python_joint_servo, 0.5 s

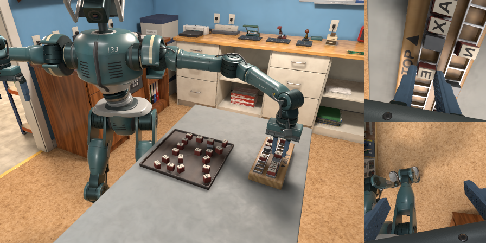R joints 110 85 -84 138 -69 106 -124, 271 -310 1076, 0 0 -100, 0 -100 0, 110. L joints 54 85 -59 55 -90 85 -55, 334 707 920, -1 0 -100, -40 -91 1, 26. Torso joints 402. Base. Camera 1123 431 1488, -86 -8 -50, -9 100 -1
right.servo_j([1.917, 1.483, -1.464, 2.402, -1.207, 1.846, -2.169])
right.gripper.move(0.110)
left.servo_j([0.934, 1.483, -1.029, 0.956, -1.568, 1.477, -0.957])
left.gripper.move(0.026)
torso.move(0.402)
base.move(0.000, 0.000, 0.000)

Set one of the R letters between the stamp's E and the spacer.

left.servo_j([0.953, 1.489, -1.016, 0.966, -1.582, 1.505, -0.952])
left.gripper.move(0.032)
